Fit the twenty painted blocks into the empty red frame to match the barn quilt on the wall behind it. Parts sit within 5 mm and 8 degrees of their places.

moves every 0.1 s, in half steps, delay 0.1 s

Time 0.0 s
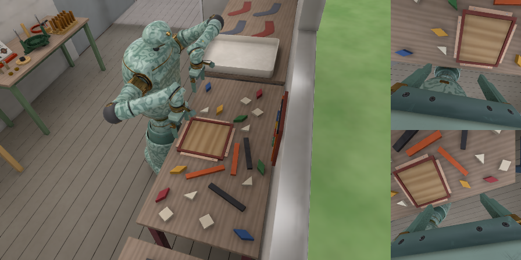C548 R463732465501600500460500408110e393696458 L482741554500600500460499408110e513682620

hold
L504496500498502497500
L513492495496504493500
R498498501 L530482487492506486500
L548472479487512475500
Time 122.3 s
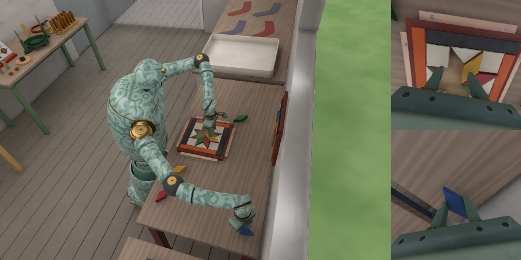C548 R527797370504600498577498563037e457742393 L499800517505600497458500409056e489720584

R466474588501490502500e450484474 L491498622501530502500
R459490603501488502500 L491500626501532502500
R456498614503486501500 L492500628503532501500
R454500618503486501500 L492500628504532502500
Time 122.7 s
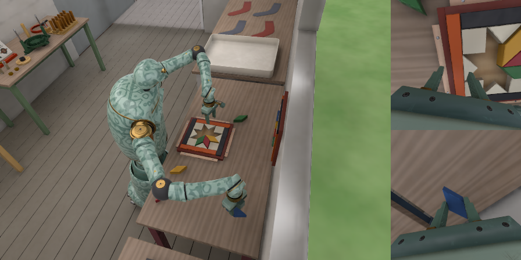C548 R520792389504600498572499569037e446739387 L498799543504600496439499421056e483722610

R453500621503486501500 L495500629504532502500
R453500621501486502500 L493500630502534503500
R455500620502486503500 L493500630501534502500
R455500620504486502500 L493500630503532501500
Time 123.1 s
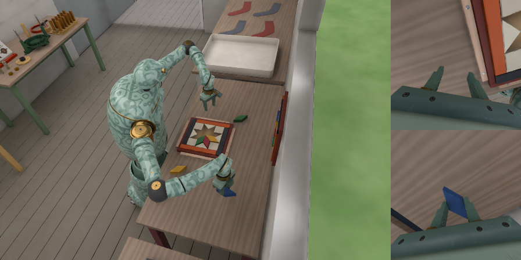C548 R509792418504600498563499577037e442739386 L497799575502600496419499442056e462728639

R456500622503486501500e531494514 L493500630503532501500
R455500620501486502500 L494500627503532501500
R455498620501486502500 L495500629504532502500
R453500621503486501500 L495500629504532502500
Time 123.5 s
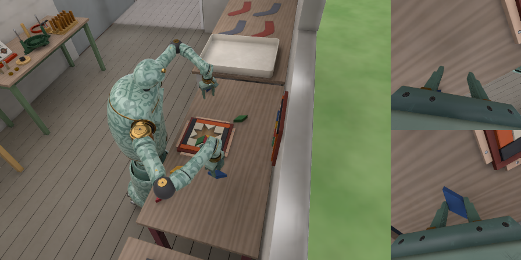C548 R500792441504600499556499583037e448739388 L496799600501600497408500460056e446732650

R455500620503486501500 L494500620503530501500
R456500622501486502500 L495500610503528501500
R457498621501486502500 L496500591503524501500
R456500619501486502500 L498500571502518499500
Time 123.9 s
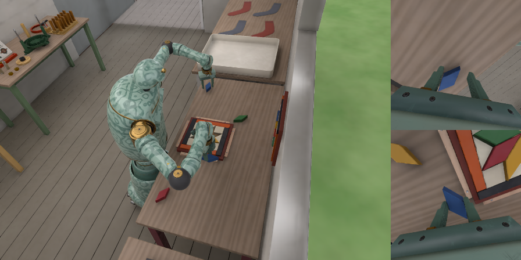C548 R491792468504600499547499588037e463738397 L495799625500600498402500481056e431736656

R455500620502484499500 L497500550502512499500
R454498618502486499500 L498500532503506501500
R457500612503488501500 L499500517502504499500
R464502600503488501500 L501498509
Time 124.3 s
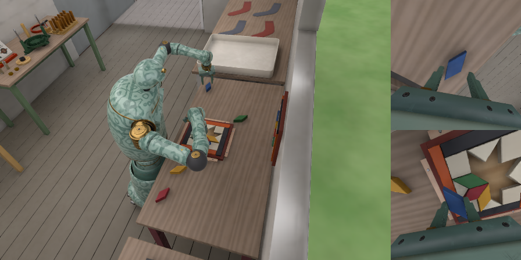C548 R481792493504600499537499593037e481736418 L495800634500600499401500490056e426737657

R470508583501490502500 L499498503500500500500
R476512565500492500500
R482512548502494499500
R488508530503496501500
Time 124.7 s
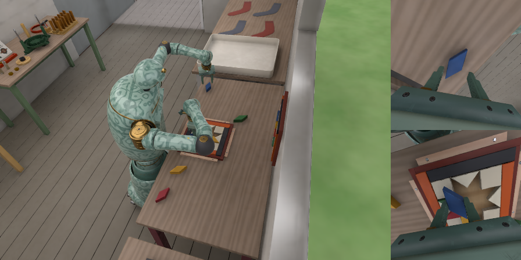C548 R475794510504600499531499595037e490735438 L495800635500600499401500490056e426737657

R493504516
R497500506
hold
R498500501
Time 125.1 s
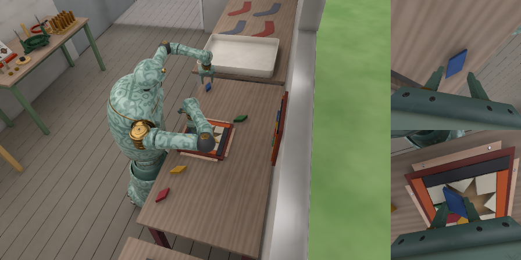C548 R474795513503600501530498595037e491736442 L495800635500600499401500490056e426737657

hold
hold
R500506500499500498500 L502516499
R501514502497500499500 L503534498501500497500
R501518502 L503532498
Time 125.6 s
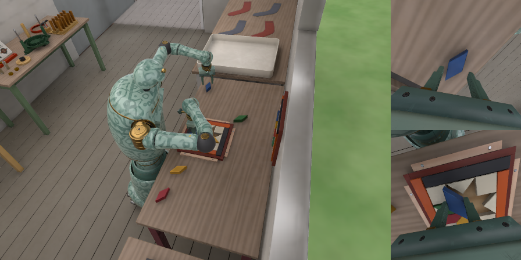C548 R474796513504600500530499595037e491737443 L495803635501600499401501490056e426737657

R500518500 L502518499
R499518498
R499518498 L498500501
R500518500 L498500501
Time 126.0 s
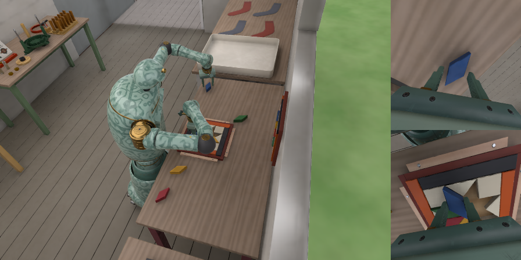C548 R474801513503600499530500596037e491740444 L496806635501600500401501490056e427738657

R500516500
R498512501
R497506499
R500502500
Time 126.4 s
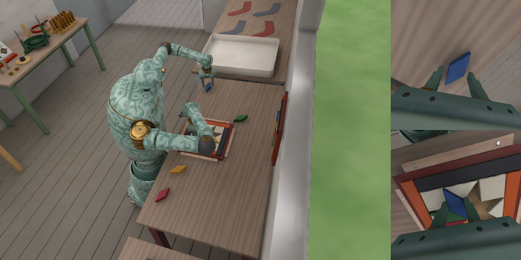C548 R474804513503600499530500595037e491742444 L495806635501600500401501490056e427738657

R500500500
hold
hold
R499498498500500500519 L499498498500500500475
hold
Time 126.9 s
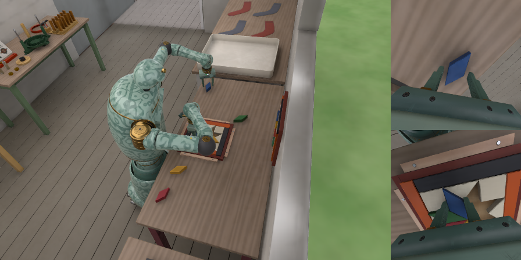C548 R474804513503600499530500595052e491743444 L495806635501600500401501490051e427738657

R498500501
R498500501
R500492500 L498492501
R500478500 L500478500
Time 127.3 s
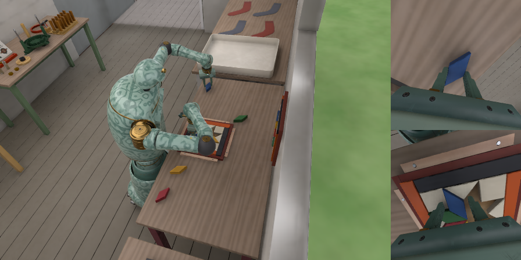C548 R475803513503600499530500595056e491742444 L495805635501600500401501490037e427738657

R500468493500498500500 L500464493500502500500
R501464483500494500500 L500454484500506500500
R504472463500486500500 L502452464500510500500
R508488439500478500500 L504452440501516502500
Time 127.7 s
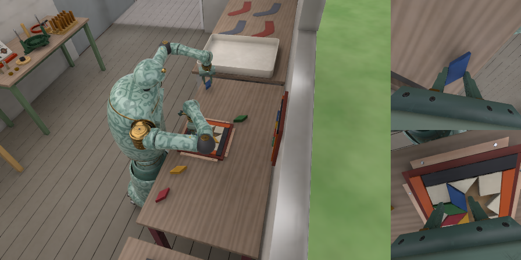C548 R475796509504600500524499597056e490737439 L496796631501600499400501494037e427736656

R512498414499472503500 L506464415501524502500e543480491
R514500394499464503500 L508482393500532500500e558478484
R516500386499460503500 L508494379498534501500e574478475
R514502387499462503500 L506498373498536501500
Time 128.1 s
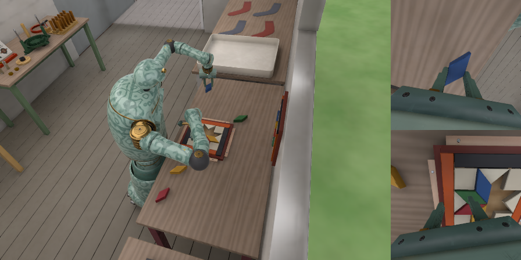C548 R478796488502600501499499600056e479741415 L497792609500600500401500516037e440732653

R513506400499466503500 L507500370498538501500
R512512418497472502500 L509500369498538501500
R508514439497478502500 L510500368497536499500
R506510459498486501500 L510500368499536498500e596484422
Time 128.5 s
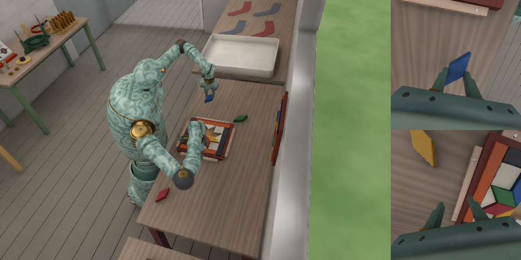C548 R481798469500600500477500597056e464744399 L499792580500600500410500543037e460729641

R504506475500492500500 L509500369500538500500e591484414
R502502487 L509500369498538501500e583492404
R500500496500498500500 L510498368497538499500
L510498368497538499500
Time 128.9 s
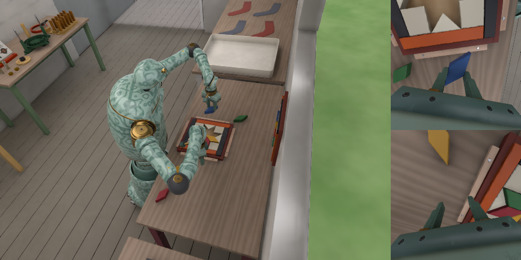C548 R481799466500600500473500596056e461745396 L500792555499600501424499564037e475726625

L511500373497536499500
L509502381497532499500
L507504398499528498500
L505510418499524498500
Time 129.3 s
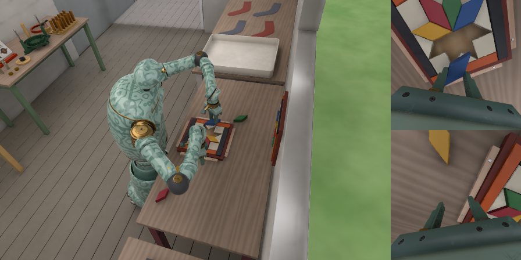C548 R481799466500600500473500596056e460745396 L502792528499600501443499582037e487727601

L504512440497518499500
L504510460497512499500
L503506477
L502502487500502500500
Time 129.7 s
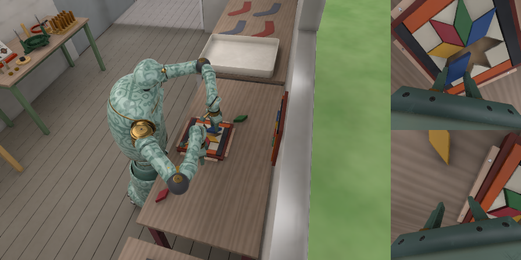C548 R481799466500600500473500596056e461745396 L502795516500600500453499588037e490730588

L501500495500502500500
hold
hold
hold
L498506497497500499500
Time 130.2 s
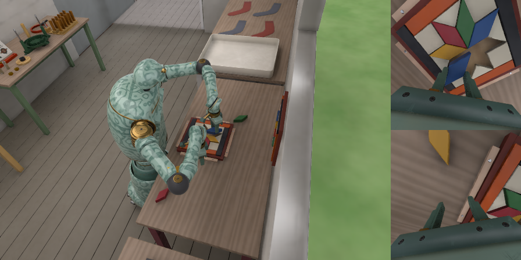C548 R481799466500600500473500596056e460745396 L502795515500600500454500589037e490731586

L497516495
L498518497
L499518498
L500518500
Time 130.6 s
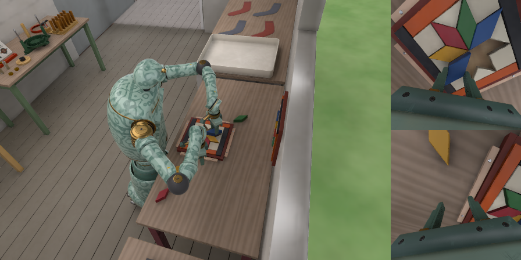C548 R481799466500600500473500596056e460745396 L502798514500600499454501589037e490734586

L498518501
L498518501
L498516501
L500512500
